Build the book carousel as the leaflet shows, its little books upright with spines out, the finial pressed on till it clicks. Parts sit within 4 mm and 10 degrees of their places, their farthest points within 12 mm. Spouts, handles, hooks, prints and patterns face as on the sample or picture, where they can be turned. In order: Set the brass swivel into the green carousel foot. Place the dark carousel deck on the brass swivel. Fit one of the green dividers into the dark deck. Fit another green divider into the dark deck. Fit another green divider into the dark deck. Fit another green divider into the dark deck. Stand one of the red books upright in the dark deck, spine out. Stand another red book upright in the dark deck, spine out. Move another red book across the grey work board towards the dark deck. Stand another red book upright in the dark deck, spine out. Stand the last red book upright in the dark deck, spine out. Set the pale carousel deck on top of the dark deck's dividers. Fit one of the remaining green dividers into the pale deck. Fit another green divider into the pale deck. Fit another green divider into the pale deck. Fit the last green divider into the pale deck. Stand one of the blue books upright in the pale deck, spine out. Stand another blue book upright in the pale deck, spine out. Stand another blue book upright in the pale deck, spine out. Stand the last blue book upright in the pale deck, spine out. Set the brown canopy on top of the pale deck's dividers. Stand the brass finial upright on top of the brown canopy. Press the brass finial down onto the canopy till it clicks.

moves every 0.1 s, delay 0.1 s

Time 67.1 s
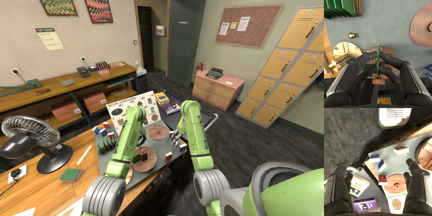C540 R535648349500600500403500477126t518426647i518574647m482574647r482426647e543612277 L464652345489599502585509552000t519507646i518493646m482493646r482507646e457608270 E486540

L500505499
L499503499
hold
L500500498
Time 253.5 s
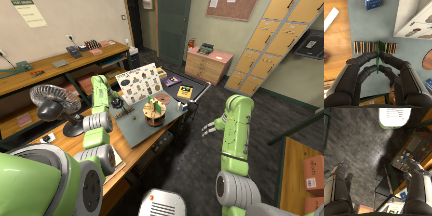C548 R581644326500600500402500518126t518426647i518574647m482574647r482426647e559608256 L417655396513598517571478567000t519508646i518493646m482492646r482507646e435605310 E510548

L529464471509470501500e525529462
L534462477509467500500e525518471
L538463483505465498500e525505485
L541466488501464495500e523493496
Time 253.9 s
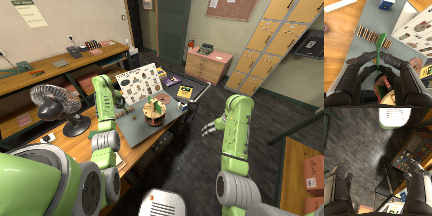C548 R581644326500600500402500518126t518426647i518574647m482574647r482426647e559608257 L427642387502595532541470586000t519508646i518493646m482492646r482507646e442614299 E510548

L545470491498464494500
L547474491497464493500
L549478490494465493500
L550483488490466493500e523466511
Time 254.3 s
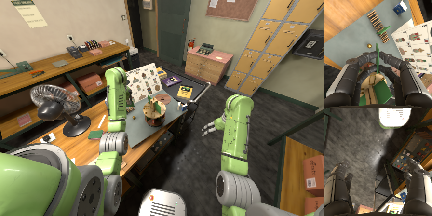C548 R581645326500600500402500518126t518426647i518574647m482574647r482426647e559608256 L447628382492595529484470594000t519507646i518493646m482492646r482507646e455608298 E510548

L551488487487469495500e523457510
L549492486486473497500e522455509
L542496487489481499500e518465506
L533500488493489499500e514477502
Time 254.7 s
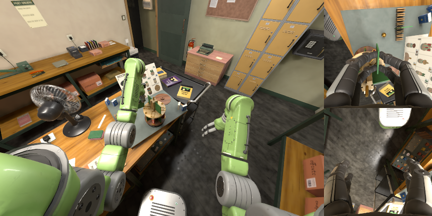C548 R581644326500600500402500518126t518426647i518574647m482574647r482426647e559608257 L468624376489599508444488582000t519507646i518493646m482492646r482507646e464591302 E510548

L522502491
L512503494499499499500
L504505496499500500500
L500506498
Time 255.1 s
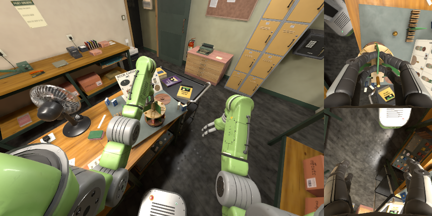C548 R581645326500600500402500518126t518426647i518574647m482574647r482426647e558608256 L476625373489599503438491578000t519507646i518493646m482492646r482507646e466589301 E510548

L499504499
hold
L500500499
hold
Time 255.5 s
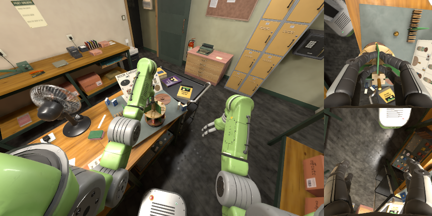C548 R581645326500600500402500518126t518426647i518574647m482574647r482426647e559608256 L476627373489599502439492579000t519507646i518493646m482492646r482507646e466590301 E510548

hold
hold
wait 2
L498500499
hold
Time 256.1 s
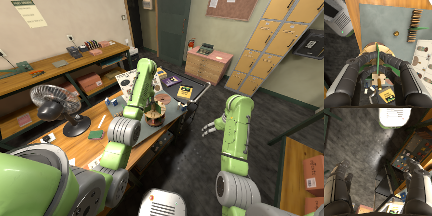C548 R581644326500600500402500518126t518426647i518574647m482574647r482426647e559608256 L477627373489599502439492579000t519507646i518493646m482492646r482507646e466590301 E510548

hold
hold
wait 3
L499499500500500499500
L499498501499500498500
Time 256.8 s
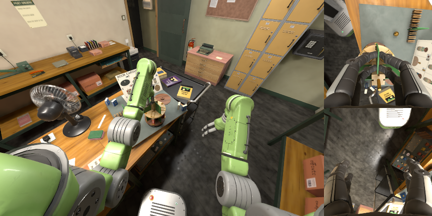C548 R581644326500600500402500518126t518426647i518574647m482574647r482426647e559608256 L476627373490599502439492579000t519507646i518493646m482492646r482507646e466590301 E510548

L500497501
L500498500499500499500
L501500500
L502499501
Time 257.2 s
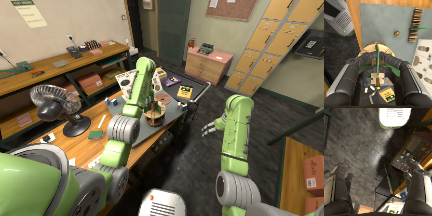C548 R581644326500600500402500518126t518426647i518574647m482574647r482426647e559608256 L476627374491600500438495579000t519507646i518493646m482492646r482507646e466589302 E510548

L503499501
L503499501
L502500500501500499500
L501499499502500498500e499499499
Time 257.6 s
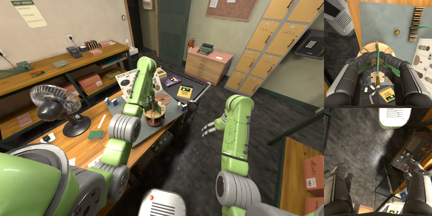C548 R581644326500600500402500518126t518426647i518574647m482574647r482426647e559608256 L478627375491600500438494579000t519507646i518493646m482492646r482507646e466589303 E510548

L499499498502500498500e498499497
L499499498502500498500e498500498
L499499499502500497500i500515493
L500500499502500497500
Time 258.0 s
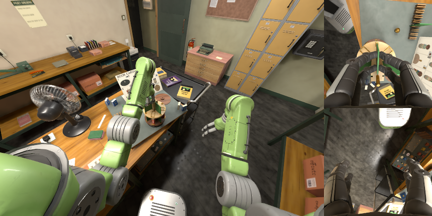C548 R581644326500600500402500518126t518426647i518574647m482574647r482426647e559608256 L478627375495600503438494578000t519507646i518493646m482492646r482507646e465589302 E510548

L500500498502500498500
L500500498
L499502498501500499500
L500503499
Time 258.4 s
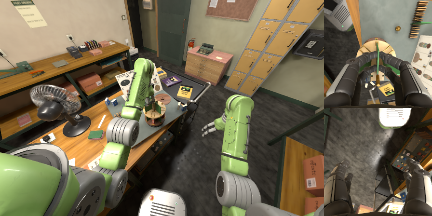C548 R581644326500600500402500518126t518426647i518574647m482574647r482426647e559608256 L478627375497600505438494578000t519507646i518493646m482492646r482507646e465591301 E510548

L500503499e500499500
L500503499e500496500
L500504498
L500505498499500500500
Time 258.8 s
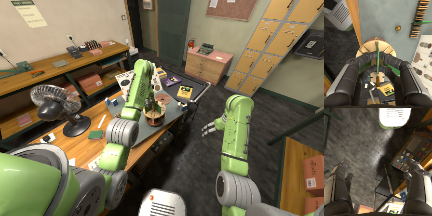C548 R581644326500600500402500518126t518426647i518574647m482574647r482426647e559608257 L478629375497600506438494578000t519507646i518493646m482492646r482507646e464591300 E510548

L500503499
hold
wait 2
Lt500495498i500508497m500508497r500492497
Lt500499500i500501500m500501500r500499500
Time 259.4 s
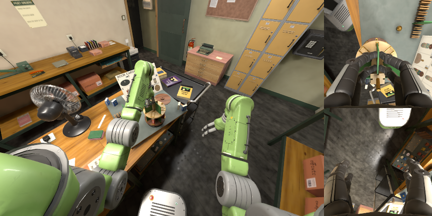C548 R581644326500600500402500518126t518426647i518574647m482574647r482426647e559608256 L478630375497600505438495578001t519508646i518492647m482491646r482508647e464591300 E510548

Lt500501500i500499500m500499500r500501500
Lt500502500i500499500m500498500r500502500
Lt500502499i500498499m500498499r500502499
Lt500503499i500497499m500497499r500502499
Lt500503500r500503500
Li500496500m500498500r500503500
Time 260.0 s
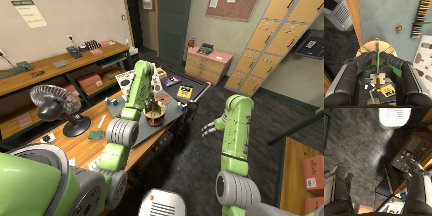C548 R581644326500600500402500518126t518426647i518574647m482574647r482426647e559608256 L478630375497600505438495578007t519512645i518489646m482488645r482511646e464592300 E510548

Lm500498501r500503501
Lt500501501
Lt500501501
Lr500501500
Lt500501500m500499500
L499496499
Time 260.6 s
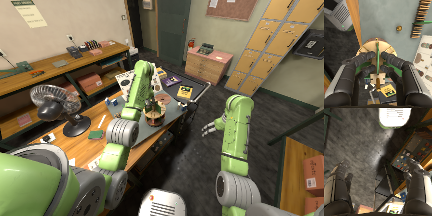C548 R581644326500600500402500518126t518426647i518574647m482574647r482426647e559608256 L478630375497600505438495578012t519514647i518486646m482487646r482514647e464592300 E510548

L499488499
L499483499
L497483500500499501500
L492488503501496500500
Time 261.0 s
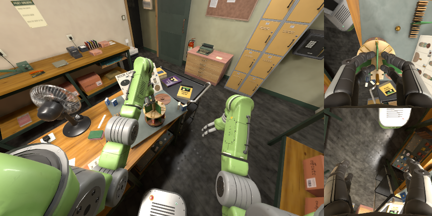C548 R581644326500600500402500518126t518426647i518574647m482574647r482426647e559608256 L477624376497600505438494578012t519514646i518486646m482486646r482514647e464587301 E510548

L484492507502492499500
L474499512504486497500
L464505517507479495500
L458511518508474493500
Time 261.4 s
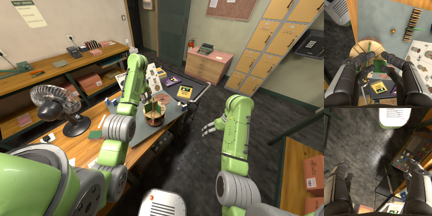C548 R581645326500600500402500518126t518426647i518574647m482574647r482426647e559608257 L467624381500599510423493564012t519514646i518486646m482486646r482514647e459590304 E510548

L455515518508471492500
L456519517506469491500
L458523514503467491500
L460527512500467490500
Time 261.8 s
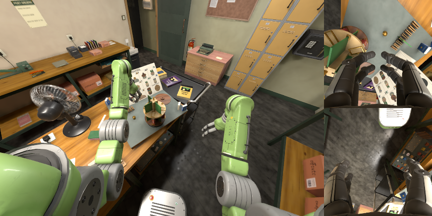C548 R581644326500600500402500518126t518426647i518574647m482574647r482426647e559608256 L452630388505598518404500529012t519514646i518486646m482486646r482514647e453599306 E510548

L463531512500467489500
L464532513498467489500
L465532514494468490500
L466530516492471491500
